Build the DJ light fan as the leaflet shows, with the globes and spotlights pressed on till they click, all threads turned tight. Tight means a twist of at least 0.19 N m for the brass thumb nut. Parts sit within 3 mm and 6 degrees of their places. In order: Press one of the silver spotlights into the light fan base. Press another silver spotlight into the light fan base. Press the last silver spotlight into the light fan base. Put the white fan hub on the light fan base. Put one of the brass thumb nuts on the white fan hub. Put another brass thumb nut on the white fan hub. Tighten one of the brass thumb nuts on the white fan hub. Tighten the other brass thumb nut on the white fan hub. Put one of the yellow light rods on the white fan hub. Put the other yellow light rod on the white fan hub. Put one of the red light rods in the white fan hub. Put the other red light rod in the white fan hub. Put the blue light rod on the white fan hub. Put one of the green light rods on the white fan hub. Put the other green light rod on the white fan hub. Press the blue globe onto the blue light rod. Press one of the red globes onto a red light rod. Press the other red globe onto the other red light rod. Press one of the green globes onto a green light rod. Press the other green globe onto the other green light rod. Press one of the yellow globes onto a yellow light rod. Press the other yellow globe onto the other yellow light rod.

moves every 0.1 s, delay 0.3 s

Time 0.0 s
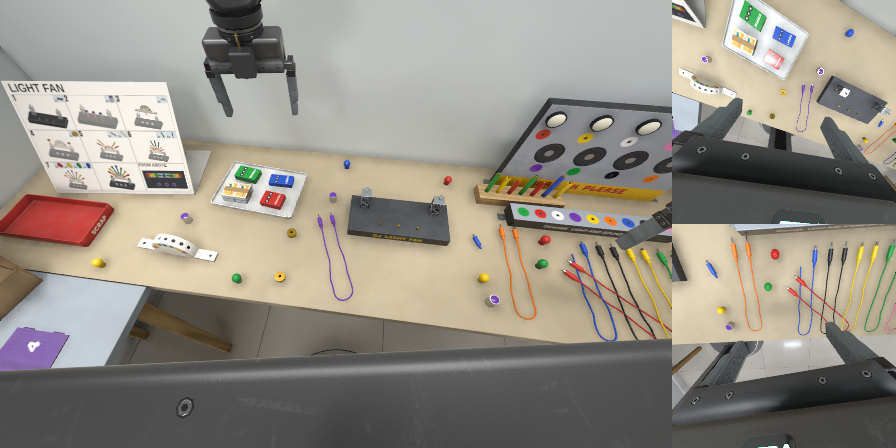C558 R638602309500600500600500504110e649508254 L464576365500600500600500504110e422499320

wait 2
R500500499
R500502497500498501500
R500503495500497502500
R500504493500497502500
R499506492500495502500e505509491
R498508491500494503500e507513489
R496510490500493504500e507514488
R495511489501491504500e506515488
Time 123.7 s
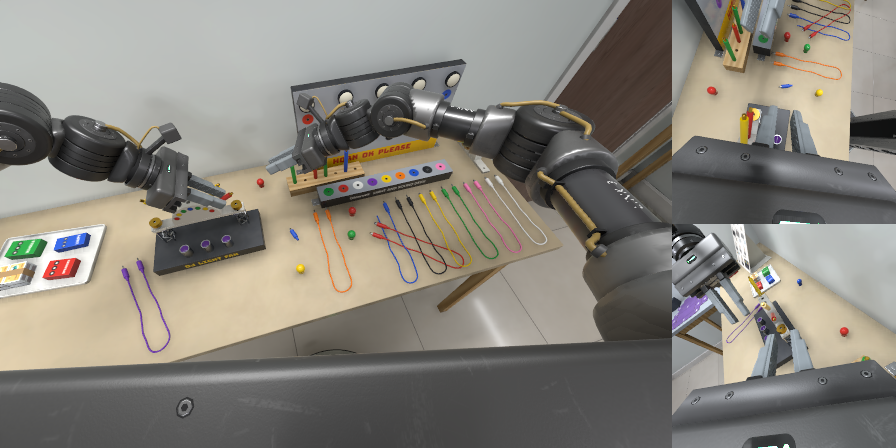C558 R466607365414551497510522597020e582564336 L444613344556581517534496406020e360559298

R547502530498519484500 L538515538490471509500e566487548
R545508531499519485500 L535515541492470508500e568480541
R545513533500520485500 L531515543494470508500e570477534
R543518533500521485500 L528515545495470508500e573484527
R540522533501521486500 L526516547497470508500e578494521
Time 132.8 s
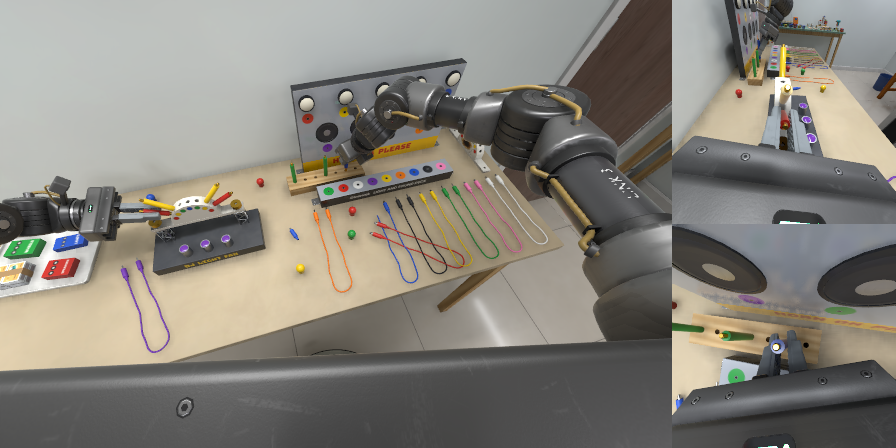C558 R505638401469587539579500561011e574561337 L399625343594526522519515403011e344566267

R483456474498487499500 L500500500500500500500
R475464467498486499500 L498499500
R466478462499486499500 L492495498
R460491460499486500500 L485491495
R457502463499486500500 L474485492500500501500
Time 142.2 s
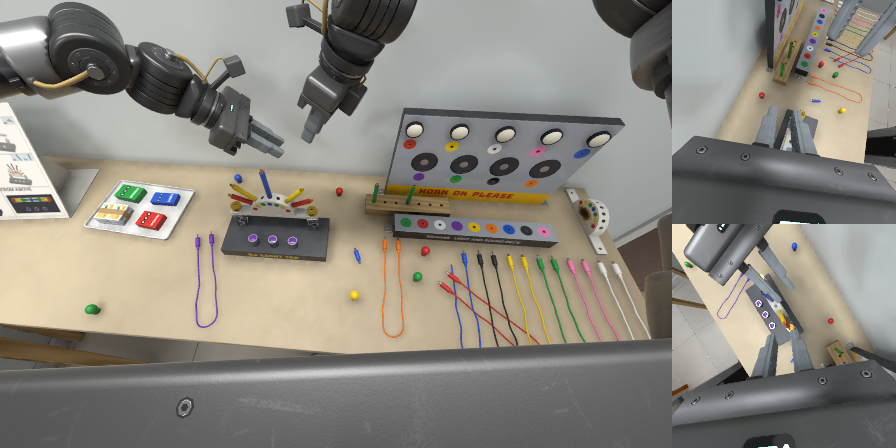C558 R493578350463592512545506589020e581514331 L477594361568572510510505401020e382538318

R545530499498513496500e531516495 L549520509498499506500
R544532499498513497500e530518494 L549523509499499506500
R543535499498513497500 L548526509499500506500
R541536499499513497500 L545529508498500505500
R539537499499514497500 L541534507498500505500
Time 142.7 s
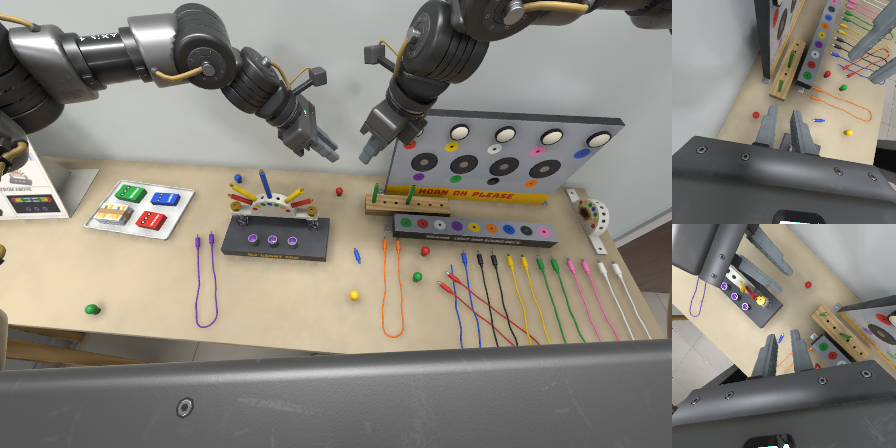C558 R519591349472595516566507575020e600521328 L504604366560579508510502401020e411539331

R535537499499513497500 L533537506499499505500
R531536499500512498500 L524537505500499505500
R524528499500509498500 L513531503500499504500
R516519499500506499500 L505521501500500502500
R507509499500503499500 L500510500
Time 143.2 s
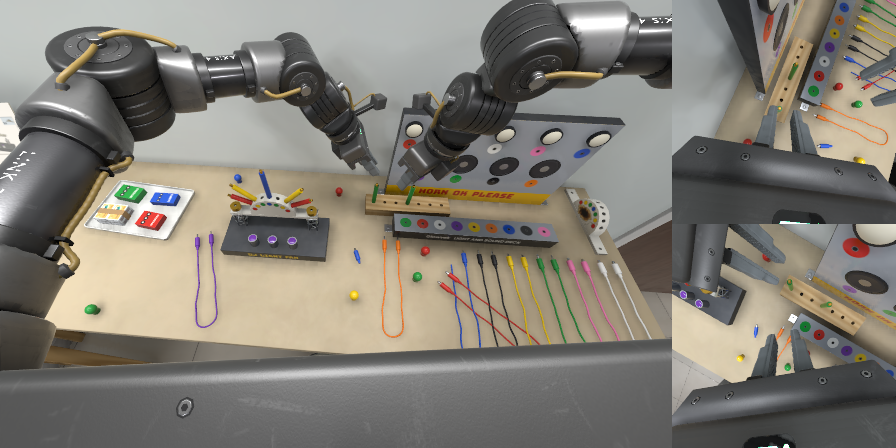C558 R539611348481596520582505557020e612534325 L525621370552585505510500401020e439548334

L498503500500500500500
hold
hold
hold
hold
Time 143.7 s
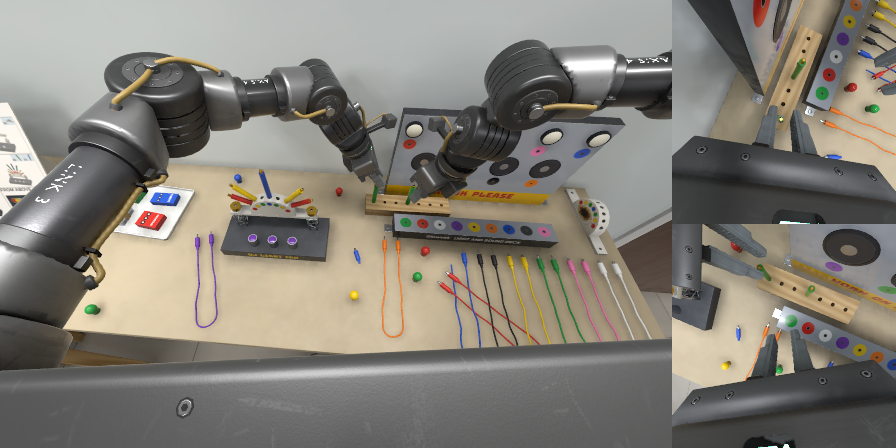C558 R545618348484596521586503550020e614537324 L527629370550586505510500401020e443552333

hold
R499500500
R499500501 L499500501
hold
hold
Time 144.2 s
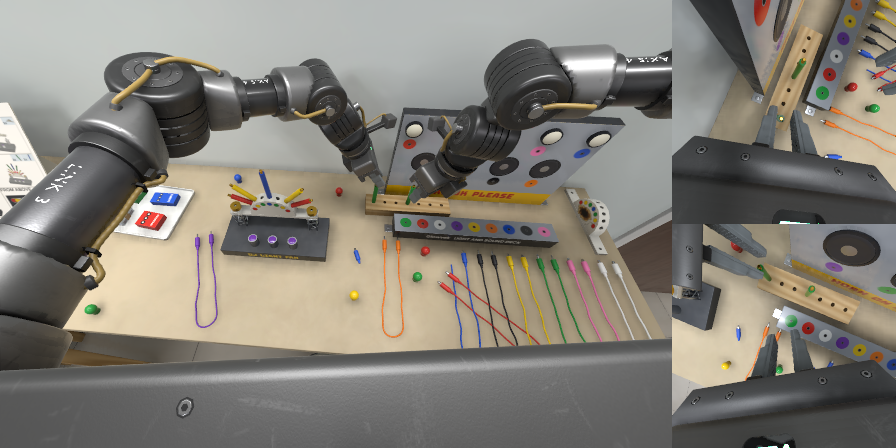C558 R545618348484596521586503550020e614537324 L527629370550587505510500401020e443552333

L500500499
hold
R501501502500502500500 L500504500
R502504508500505499500 L501512500
R505510517500509499500e493501504 L501521499
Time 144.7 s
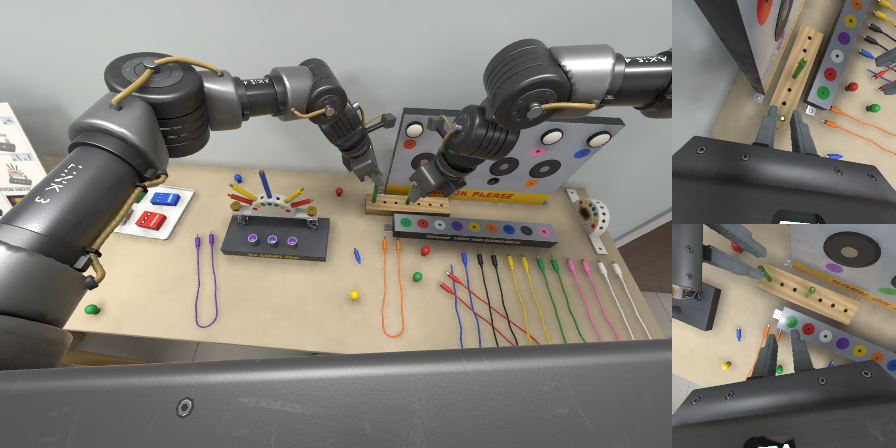C558 R545618348484596521586503551020e614537324 L527629370550587505510500401020e442552333

R507517527501514498500e489505507 L500527500
R509520533501516498500 L499529501
R508519535501512498500 L500527500e507514498
R507515531501507499500 L500521500
R504510521 L501511500
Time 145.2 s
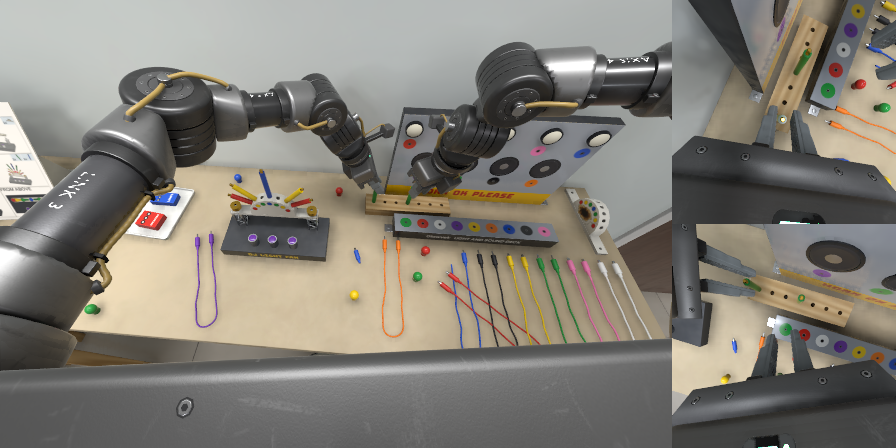C558 R547623357489597524593501536020e610540327 L527638370550587505510500401020e445559333

R502506511 L500505499500500500480
L500502499
hold
hold
hold
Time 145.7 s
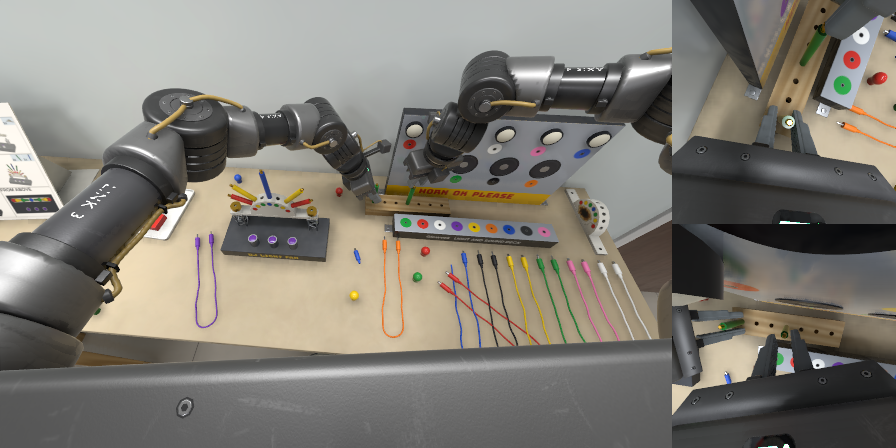C558 R550630369493596525596500527020e607544328 L528646370550587505510500401018e446562332

hold
L500495500
L500486500
L500472500
L499459500
L497453497
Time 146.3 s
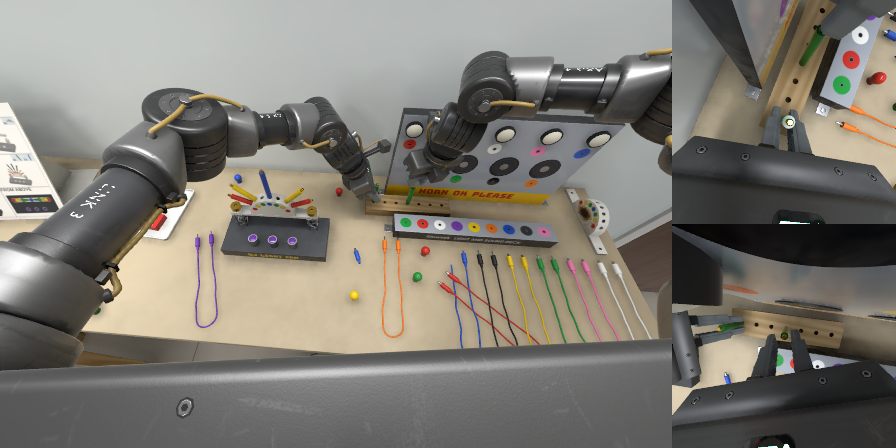C558 R550630369493596526596500528020e607544328 L528644370550587505510500401011e446561332

L492454493
L484457486500501499500e470471502
L474462478499502497500e456474500
L467467472499503496500e445483498
L462471470499503495500e441490494
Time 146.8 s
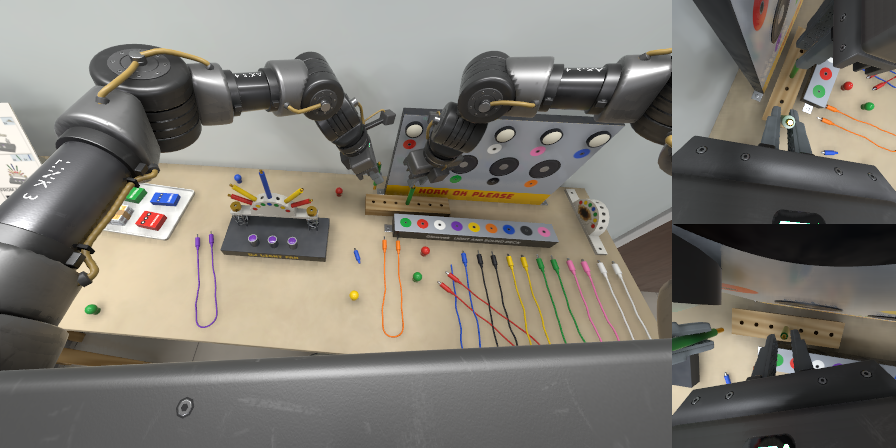C558 R550630369493596525596500528020e607544328 L524621368550586506510500401011e436546334

L459474470499503494500e441491489
L458478470499503495500
L456479472499504495500
L455481474499504494500
L453483475499503494500
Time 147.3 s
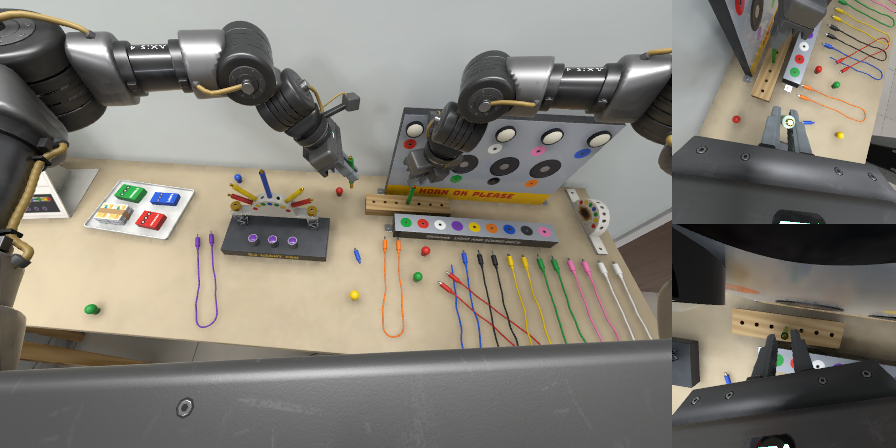C558 R550629369493596525596500528020e608543328 L504605352558582503506499400011e407538330

L451485478500503495500
L449486482500503495500e446498465
L448487486499504495500e451498463
R501500500 L447489493499504494500e454500461
L447493501500503494500
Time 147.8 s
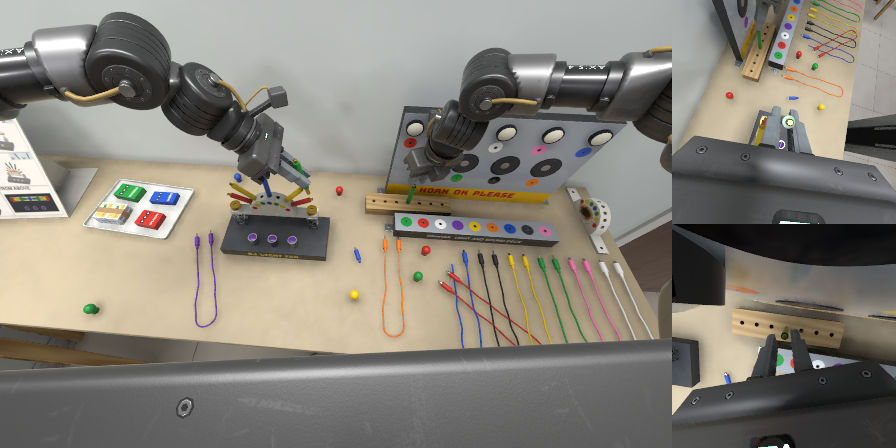C558 R550629369493596525596500528020e608543328 L479596341565576500500499400011e377538315

L451499512500502495500
L460508521500502496500
L474518527500503496500
L489527527500502496500
L500529520500501496500
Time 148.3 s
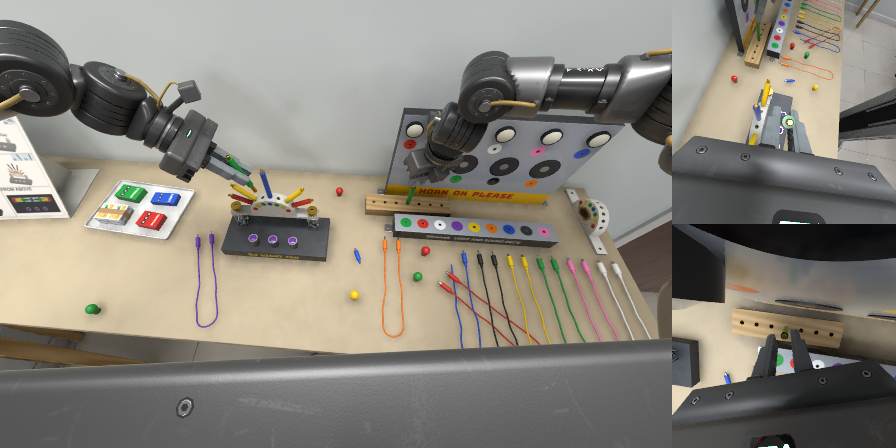C557 R550629369493596526596500528020e608544328 L453595344572569496495499400011e360541299

L505526510500501497500
L505517503
L503507500
hold
hold
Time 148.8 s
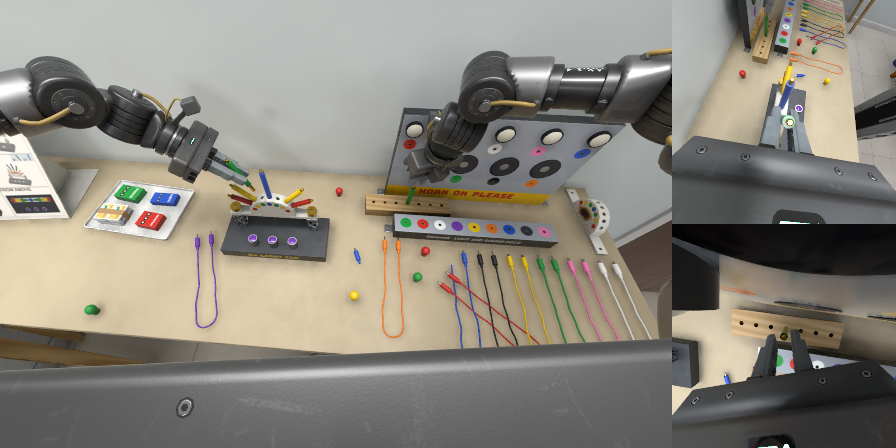C558 R550630369493596525596500528020e608544328 L452608352576564493492499400011e363549303

hold
hold
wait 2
R499508500 L502502499501500499500
R498517501499500500500 L504505499
R499525501 L505507499
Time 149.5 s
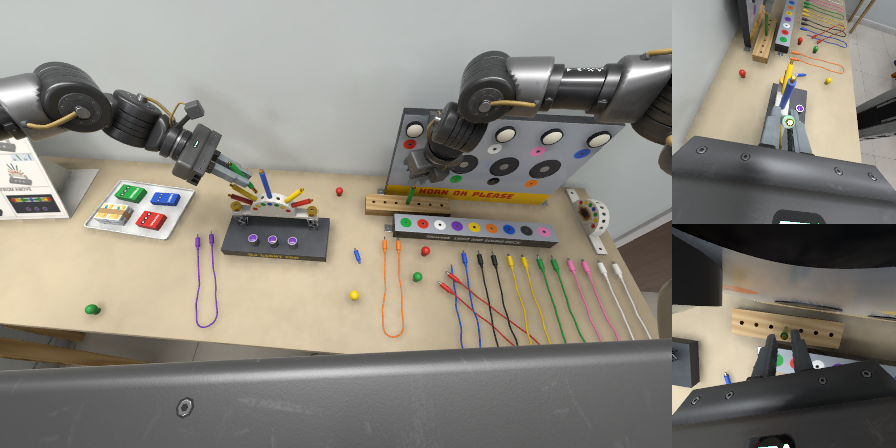C558 R550630369493596526596500528020e608544328 L452608352576564493492499400011e363549303

R499527501 L504508500
R500528500 L503508500
R500524500 L502506500
R501516500 L502506499
R500508500500500500480 L502506499
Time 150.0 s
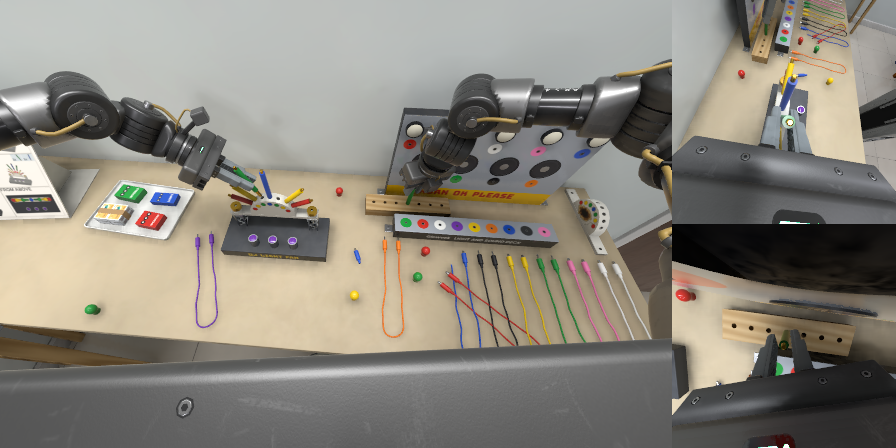C558 R549642369493597524596500528020e606552329 L454612351577564494492500400011e364551304

R500503500 L502504500
R500502500
hold
hold
hold
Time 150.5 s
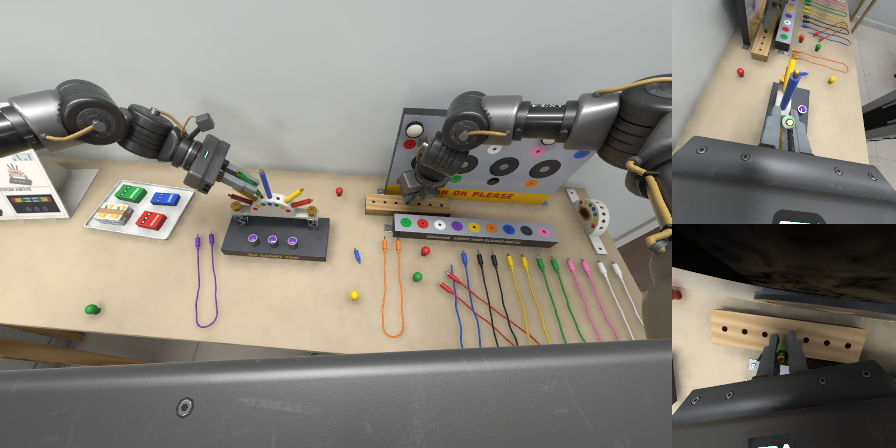C558 R549646370493597524596500528011e605555329 L454614352577564494492500400011e365553304

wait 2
R500492499 L502505500
R500482499e502486500 L504510500
R499472498e502480500 L503509499
R495468494e500478501 L501504499500499500510
R486468483e495479502 L500501500500499500509
R477470473500499500500e491481504
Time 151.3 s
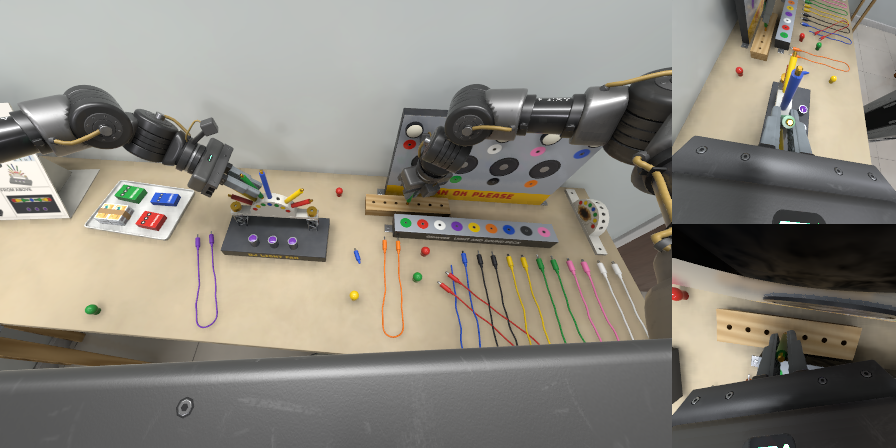C558 R549641369493597525596500528011e606551329 L456617351577564494492500400011e365555305

R469473468500493501500e488482505
R465477465499485503500 L499498499
R462478464499479504500 L497490499
R459479464500475506500 L493480500
R457480465501473507500 L488467501e492478493
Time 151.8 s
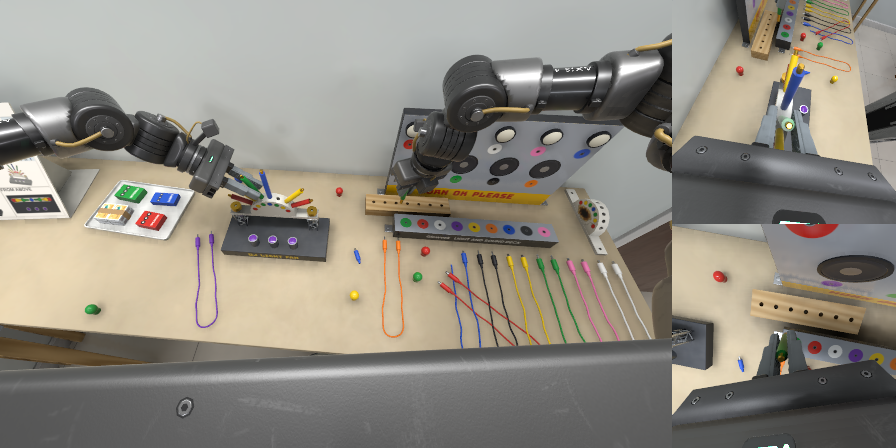C558 R537625356488596524593502537011e602541331 L456617351577564494492500400020e365554305

R456480467502472507500 L484456502499499501500
R454480470504473507500e483493506 L480453505496493507500
R452480473505474508500e481495507 L478458509492486513514
R450480478505474508500e477496507 L476470517490482515500
R450481485506474509500e477500506 L476487525491482515500
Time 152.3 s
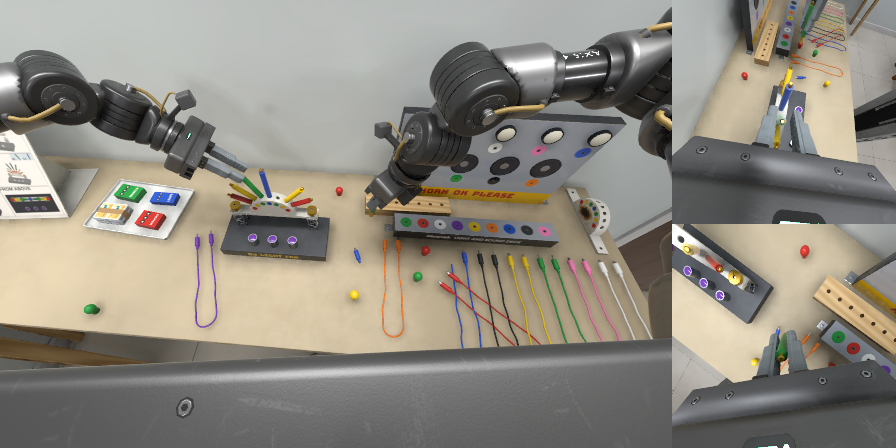C558 R514614338468593517564508576011e595537333 L448599352574567496497498400020e362542301

R448481496507475509500 L477506533492480515500
R448482506508476509500 L478521538492477516500
R453487520507481508500 L480532538493475517500
R459493531506486507500 L482538536495474516500
R468503537504493504500 L484542533496473516500
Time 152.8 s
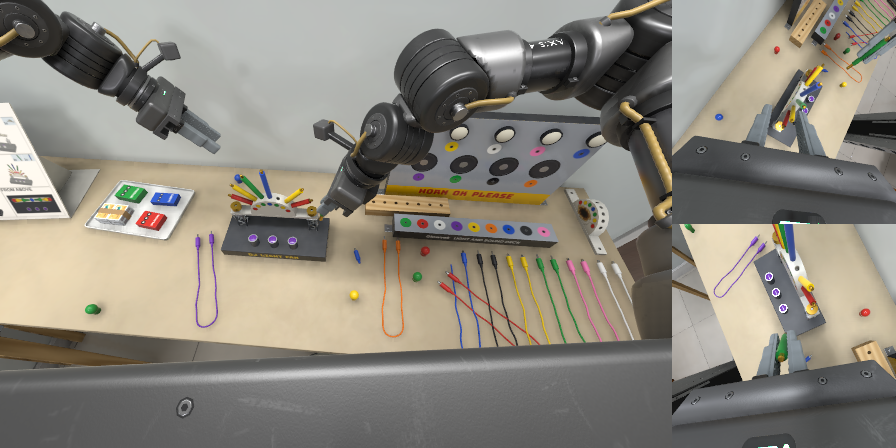C558 R487604332449586508521504598011e582537337 L436595366553585507535486407034e368532306

R476511536 L485544531497473515500
R484515526 L486545530499475513500
R492515513500500500500 L488547528501480511500
R498510505e496503500 L490550525501488507500e524524517
L493552523
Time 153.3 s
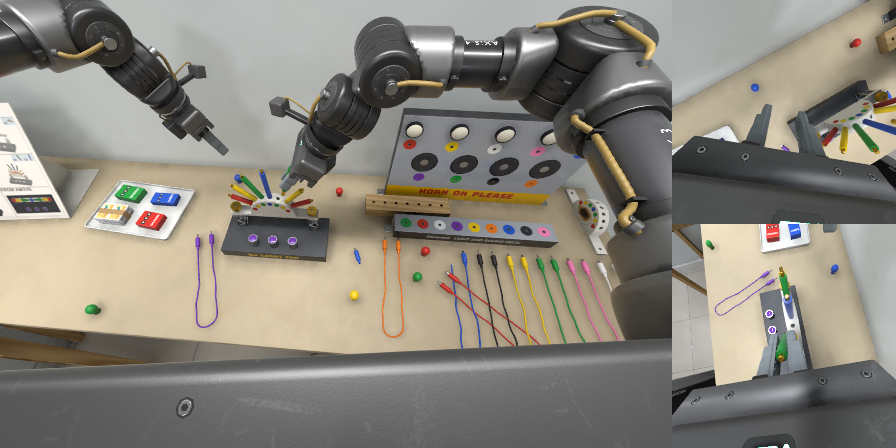C558 R470606348443582505508499600011e571543339 L427616384523596518576495435034e382537318

L494552520
L495549516
L497539509
R500500499 L499527504
L500514501
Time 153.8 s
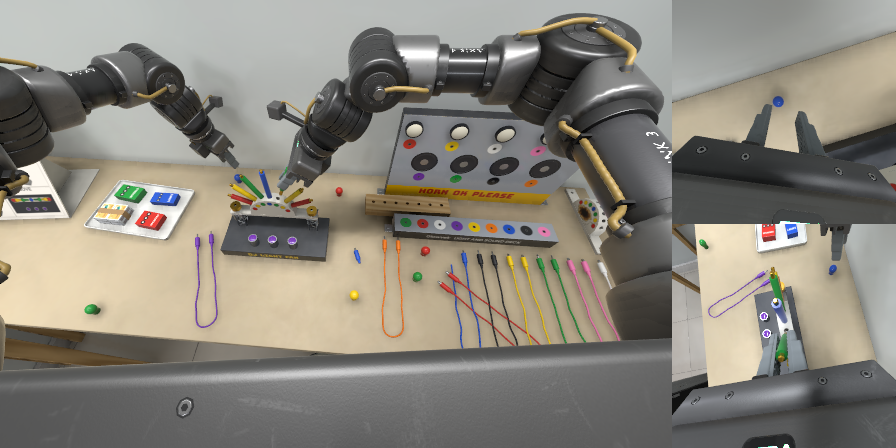C558 R470608350443582505508499600011e570544339 L423641395515597521582500443034e395552326

hold
hold
hold
hold
hold
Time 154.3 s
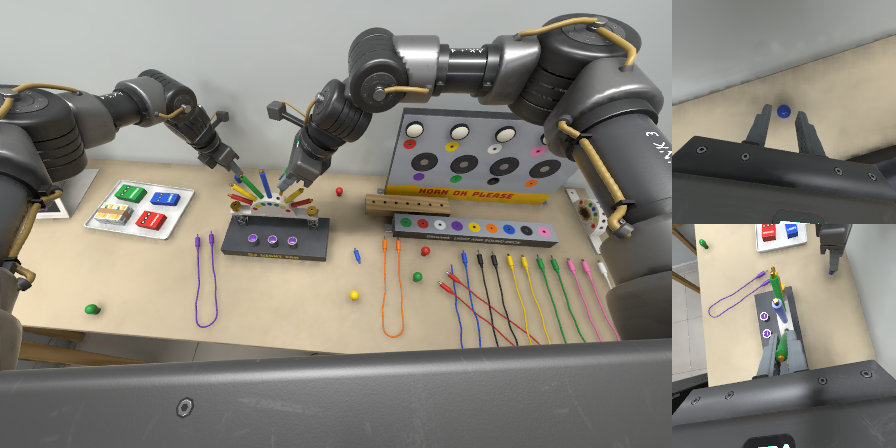C558 R470608350443582505508499600011e570544339 L423648396515597521582500443034e397557326

hold
R501500500
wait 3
R498502501 L501506500
R495504502 L502512500
R495507502 L502516500
R496508501 L501516500
R497508500 L500511500
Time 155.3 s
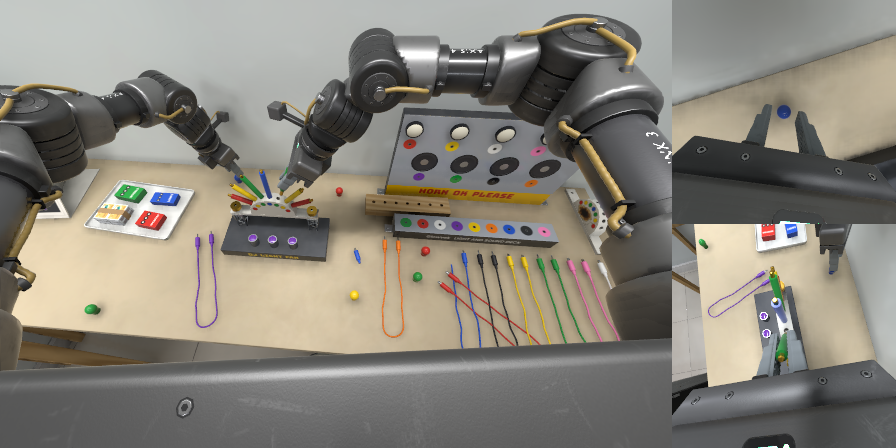C558 R469609350443582505508499600011e569544339 L423650396515597521582500443034e398559327

R498506499 L500506499500500500466
R498505500 L500502500
R498506500 L500501500
hold
R499502500
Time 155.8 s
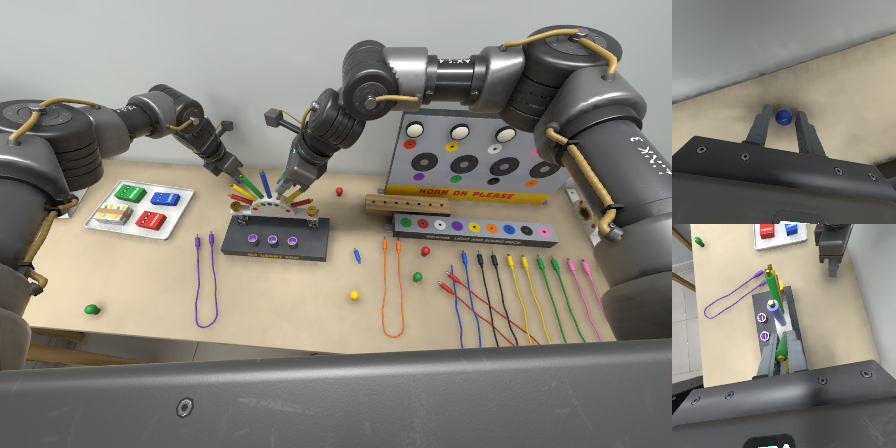C558 R468613350443582505508499600011e568547339 L423656396515597521582500443033e400563327

hold
hold
hold
R498504500 L500491500500501500500
R497509500 L500480500
R497508500 L501465500500503500500e491474499
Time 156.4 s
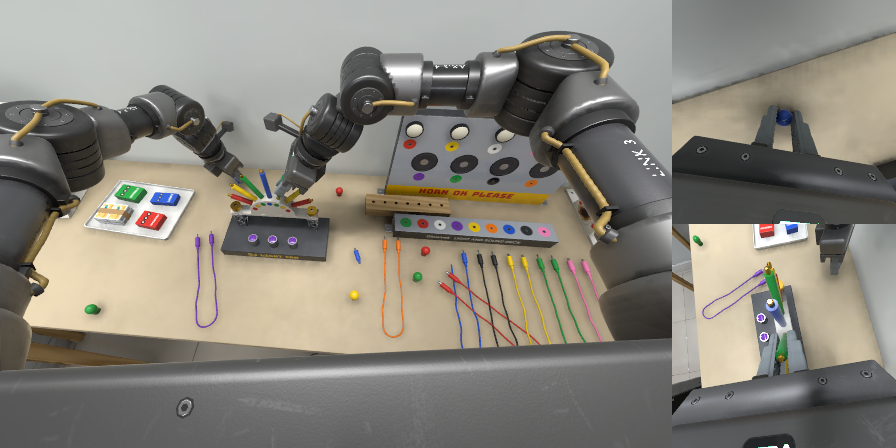C558 R467614350443582505508499600011e567548339 L423656396515597521582500443021e400563327

R498504500500500500510 L503454498500504500500e489467499
R500501500500500500509 L506446496500505500500e489463497
L509446493499506500500e492465497
R500500500 L514447490499506500500e493466496
R501499500 L518449485499506500500e493466494
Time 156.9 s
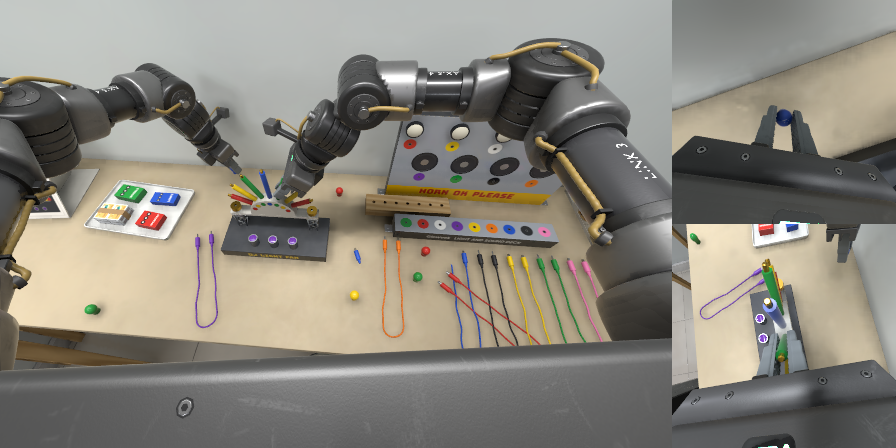C558 R466617350443582505508500600011e566550339 L424640396515597521580500440021e395549326

R503491500 L521452480500506500500e493467493
R507480499 L523455476500506500500
R512466498 L526459472499505500500
R516456498 L528462468499505500500
R520450498500499497500e514460496 L529466465499506500500
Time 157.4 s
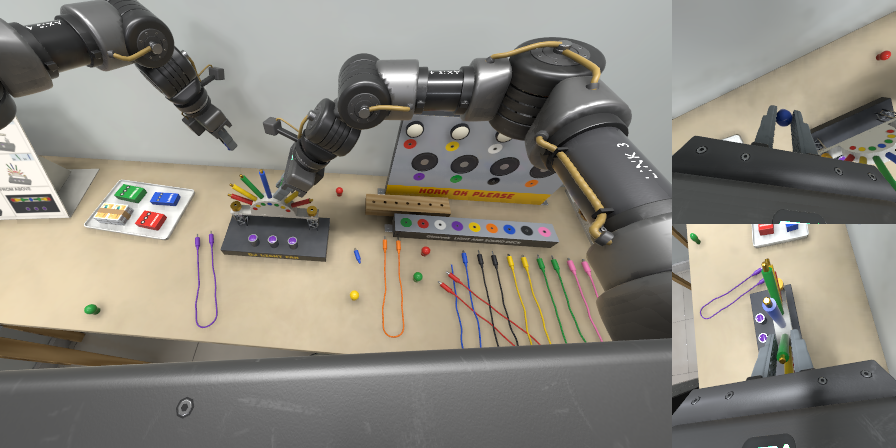C558 R467614350443582505508500600020e568547339 L433613388517597519573501431021e390532322

R522449497501497494514e510453493 L529469463499506499500e497476491
R526451496501496493500e512453490 L529473460500506499500e499477492
R533457495501496492500 L529478457500506500500e502476492
R543466494501497492500 L530484458499506500500e504477494
R551479491501496492500 L528493461499505500500e505485497
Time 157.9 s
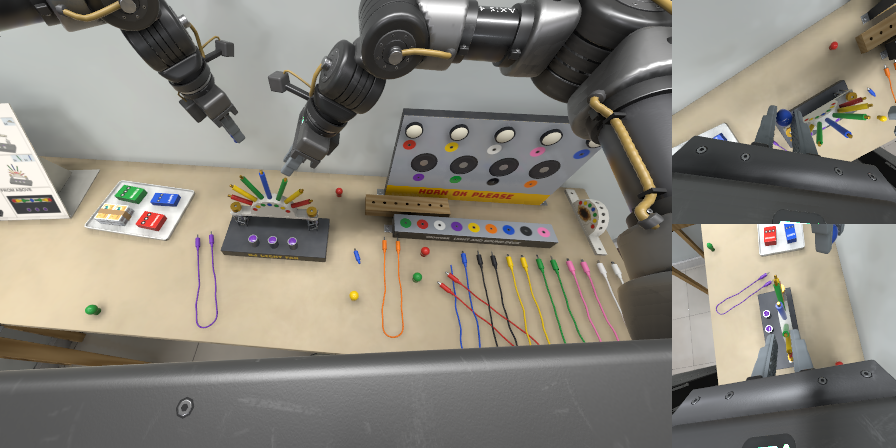C558 R476590349447585504505498600031e575527336 L447594371519597517565500424021e388520318

R556494490501496492500 L520503473499504499500e503497500
R556508490501496492500 L511510485
R553520490501496492500 L504509494
R550527490501496492500
R548533489500496492500
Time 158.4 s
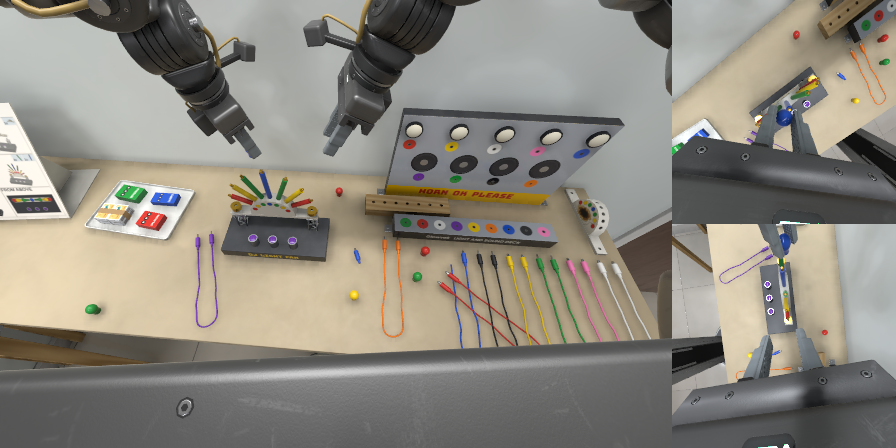C557 R501579345459591504498495600034e592516329 L459590353521597515558500419021e390514317

R545536489500496492500
R543539490501496492500
R539541490501496492500e519518495
R537543491500496492500e515519496
R535545491500496492500e514521497
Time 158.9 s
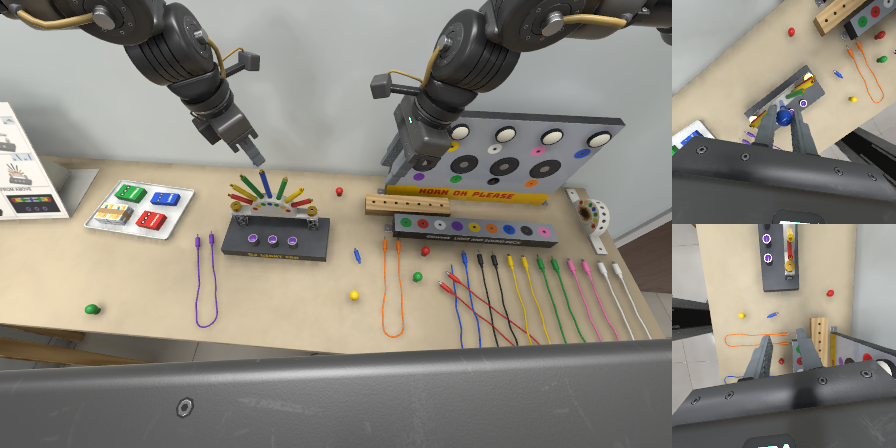C558 R527595339472596503490494599034e607525325 L460591351521597515558500419021e390514317

R532547492500496492500e510523499
R530549492500496492500e506517500
R527550493500496492500e502519502
R524550494500496493500e499526503
R519549495500496493500e496530505
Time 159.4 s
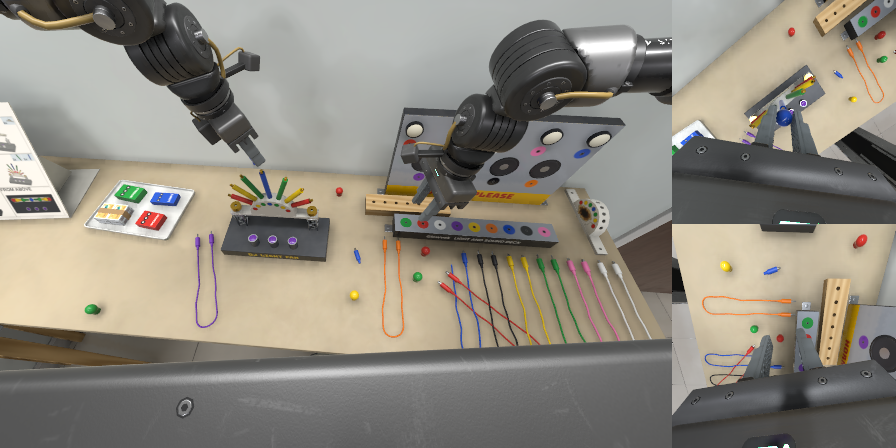C558 R546619335485599501482496598034e614535324 L460591351521597515558500419021e390514317

R515546496500496493500e493529506 Le500499500
R509536498500497495500e492523505
R504523499501499497500
R501510500
R500503500500500499500
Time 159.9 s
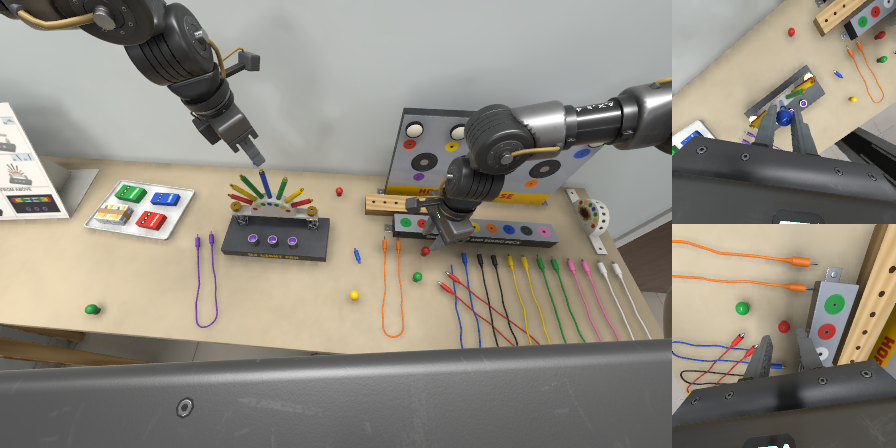C558 R557645332498600500474500597034e611549326 L460591351521597515558500419021e390514317

hold
hold
hold
R499505500 L501505499501500500500
R499511500 L502509499502500499500
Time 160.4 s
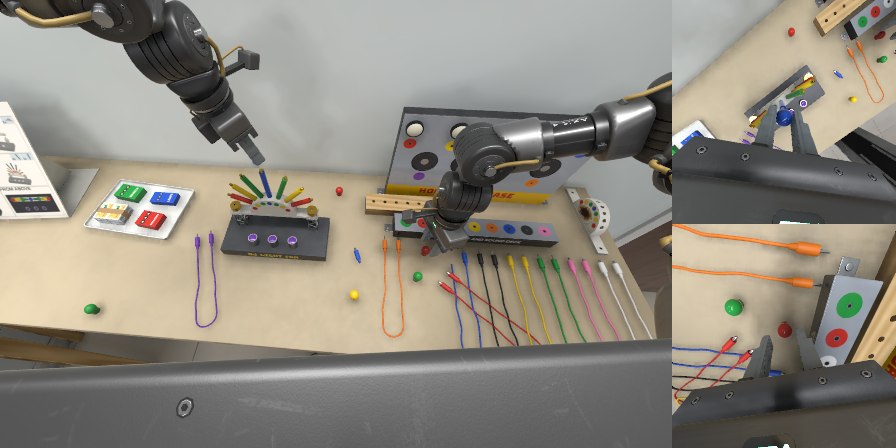C558 R557649332500600500474500596034e610551327 L460591351521597515558500419021e390514317

R499515500 L501511500
R499515501500500501500 L500510500
R500511501 L500508500
R501505500500500500466 L501506500
R500502499 L501506500
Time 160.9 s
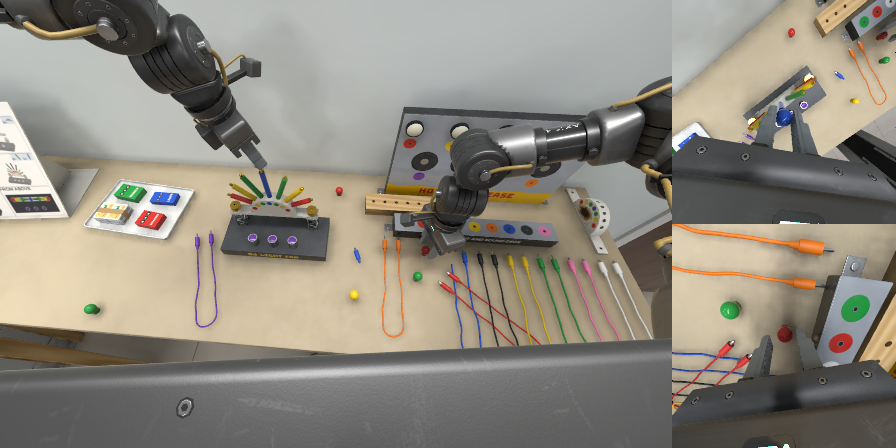C558 R557653332500600500474500596034e610555327 L461594351522596517558501419021e390517317

R499502500 L500506500
L499507500
L500509500
L500513500
L499516500
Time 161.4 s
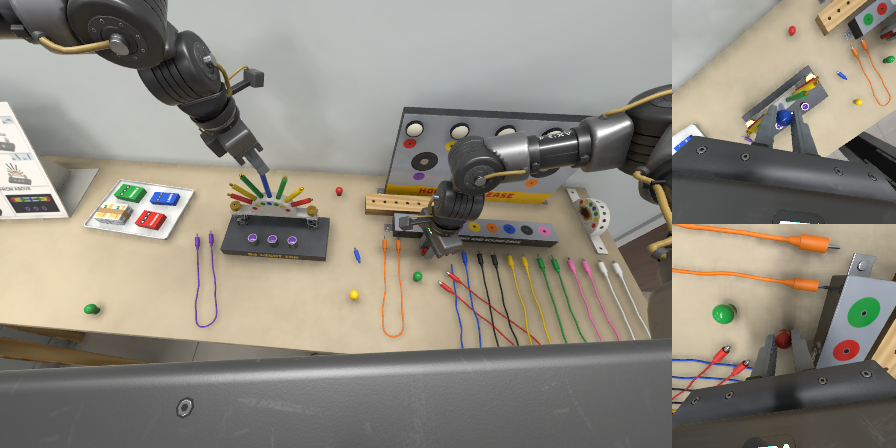C557 R557656332500600500474500596021e610556327 L461598352522596517558501419021e390519319

L498516500
hold
L498510500
L498504500
L499503501
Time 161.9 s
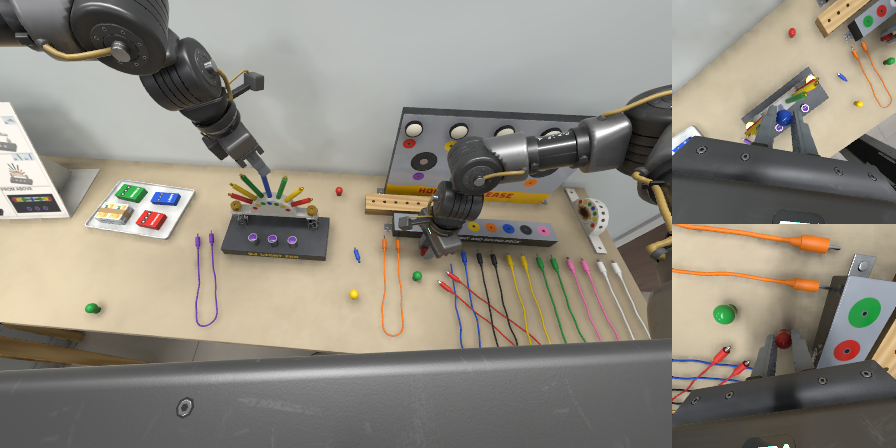C557 R557656333500600501474499596021e609557328 L461599352523595519558501419021e389520319

hold
hold
hold
L500502500500500500513
hold
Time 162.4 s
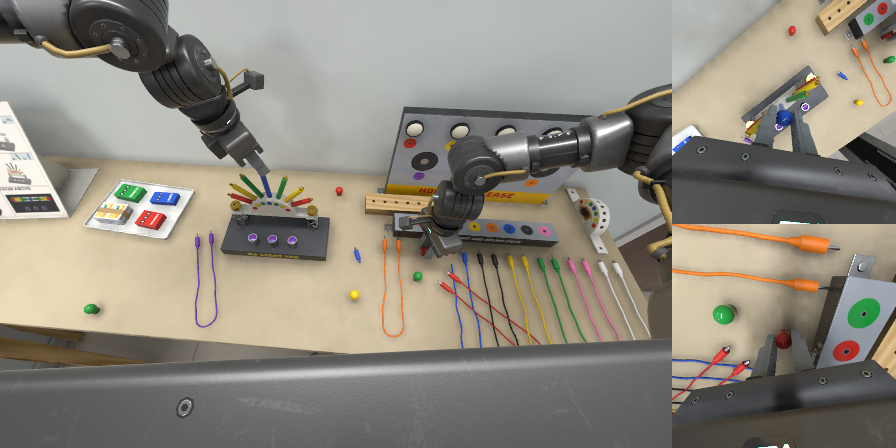C557 R557656332500600500474500596021e609556327 L461598352523596517558501419021e389520319

L499501500
L500499500
L500490500
L500480501
L502466502e504476493
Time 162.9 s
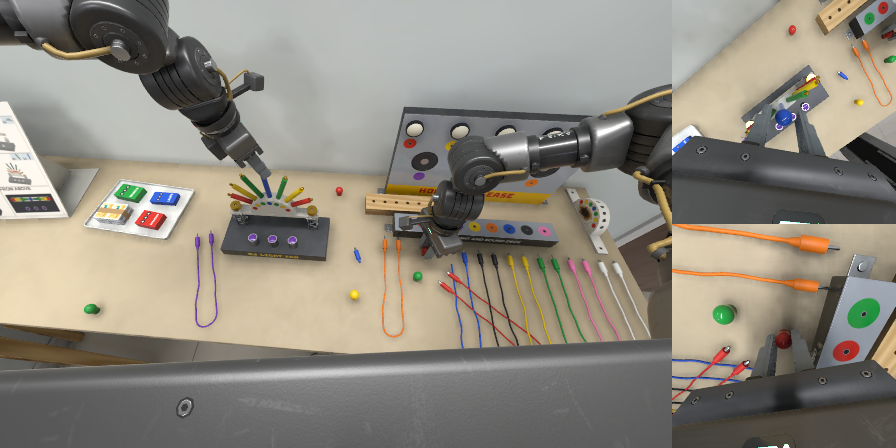C558 R557656332500600500474500596021e610556327 L461598351523596517558501419034e389520318

L506457506e509470493
L514462512
L522476520499501501500
L531494528
L536510532
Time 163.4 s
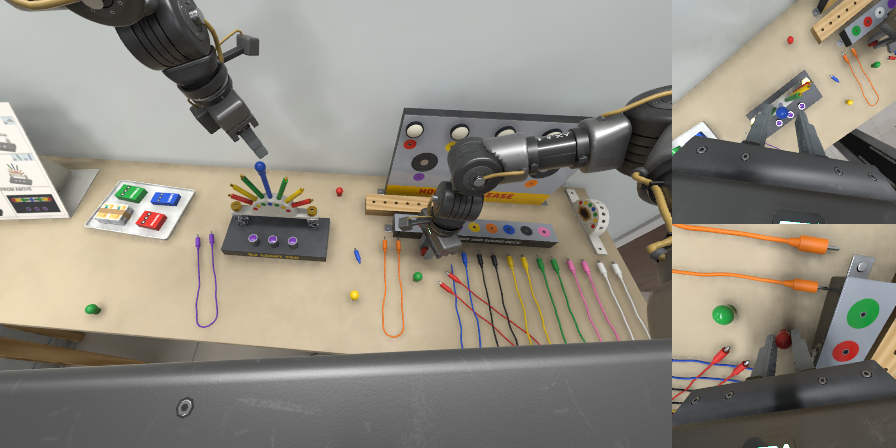C557 R557656333500600500474500596021e610557327 L465581355523596517558501419034e393510316

L537525531
L535534530
L532541527e539525518
L528545523500499500500e536527515
L526548519
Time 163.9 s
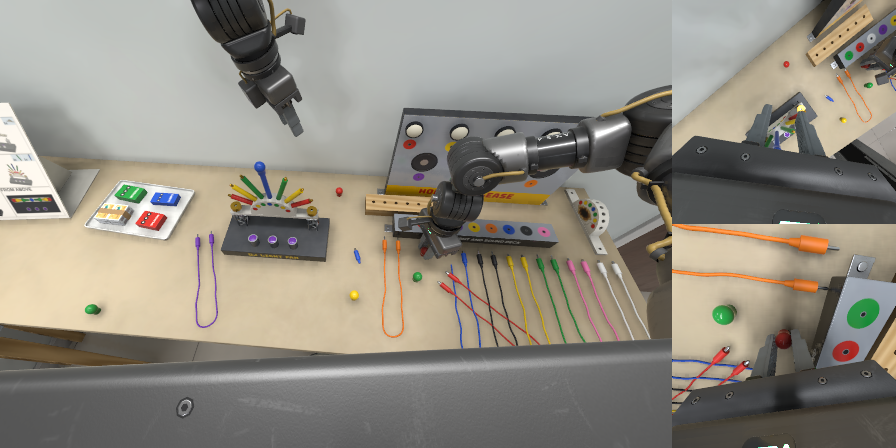C558 R557656332500600500474500596021e609557327 L481588369522596515557500418034e414514326

L524550517
L521553515
L518555512
L515556510500500500500
L513556508e523537503
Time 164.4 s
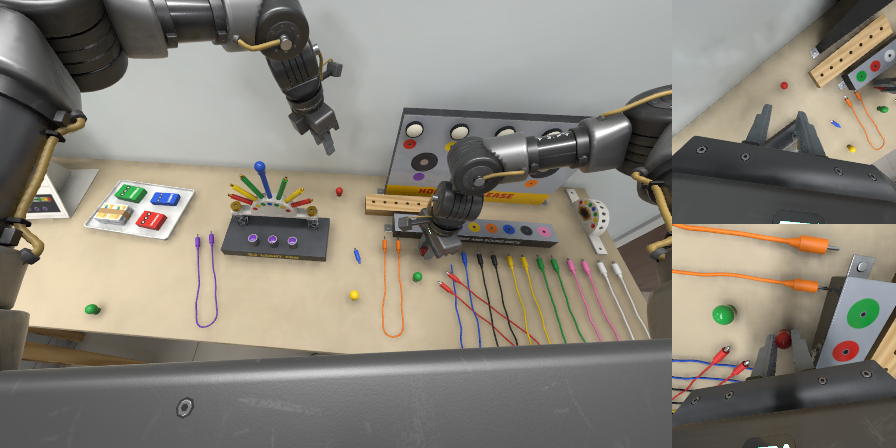C558 R557656332500600500474500596021e609557327 L495613379521597515558500419034e432531332

L510555505
L507550503
L503538501
L500526500
L500512500
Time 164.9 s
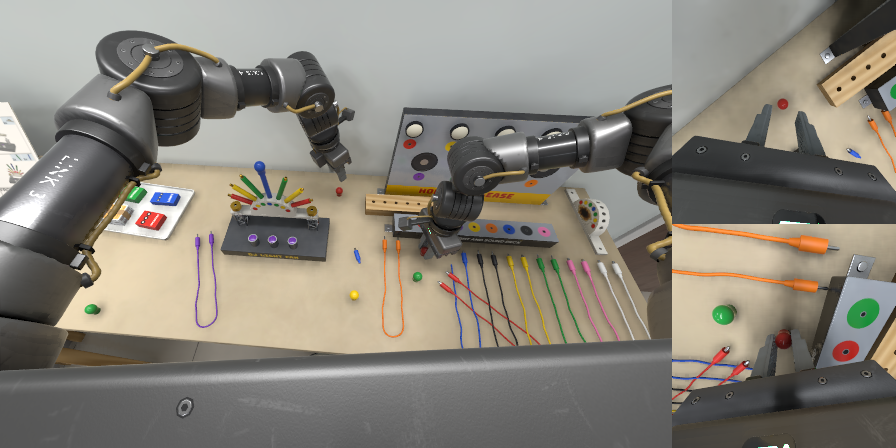C558 R557656332500600500474500596021e609557327 L501641383521597515558499418034e444550333

hold
L500500501
hold
hold
hold
R500492500 L501507500
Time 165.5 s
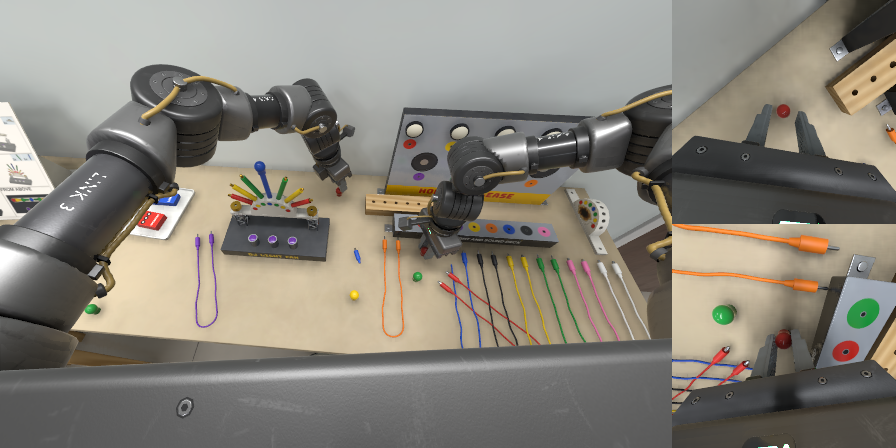C558 R557656332500600500474500596021e609557327 L501648383522596515558500419034e446555333

R500481499 L501513501500501501500
R498465497 L501517500
R494454493500500501500 L501516500
R485449491500500508500e510465493 L500511499
R476449491501500515500 L500506499500500500466
R467452495501500520500 L500503500
